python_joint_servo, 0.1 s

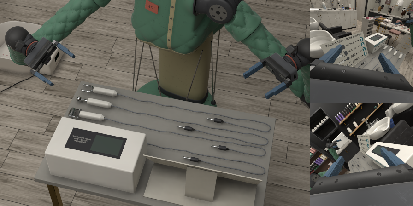R joints 45 33 -16 117 -80 64 3, 717 -110 329, 20 97 -12, 88 -23 -42, 110. L joints 2 53 51 132 -82 77 -14, 512 524 351, 80 -54 -26, -58 -80 -13, 110. Torso joints 527. Camera 1683 737 1595, -58 -29 -76, -44 90 -1
right.servo_j([0.791, 0.572, -0.282, 2.040, -1.390, 1.123, 0.056])
right.gripper.move(0.110)
left.servo_j([0.028, 0.918, 0.894, 2.305, -1.424, 1.345, -0.238])
left.gripper.move(0.110)
torso.move(0.527)

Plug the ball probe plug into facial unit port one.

left.servo_j([0.066, 0.940, 0.831, 2.307, -1.402, 1.324, -0.261])
